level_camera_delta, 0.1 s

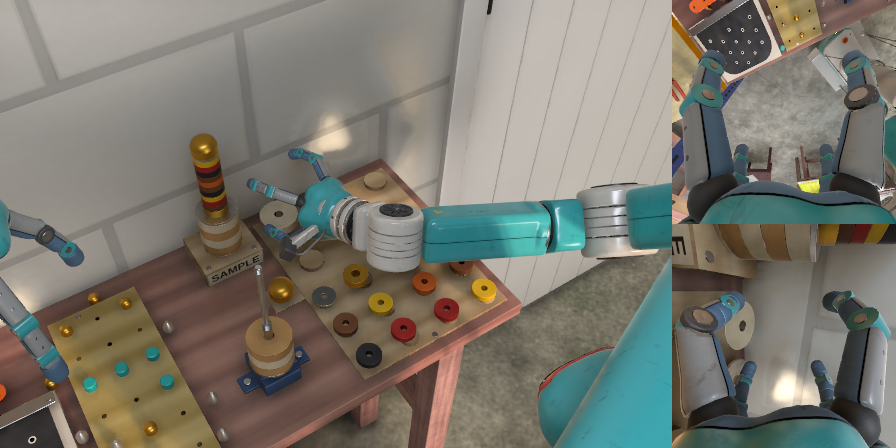R -88 748 733, -69 30 66, 33 -68 65, 97, tips 0 -55 123, 55 0 124, 0 55 124, -56 0 123. L -261 445 313, 0 100 0, 61 0 79, 126, tips 0 73 123, 73 0 123, 0 -73 123, -73 0 123. Camera 819, -1 74 67, 100 2 0

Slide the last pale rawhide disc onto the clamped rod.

R491511508500500500501t500500500i500500500m500500500r500500500 L500500500
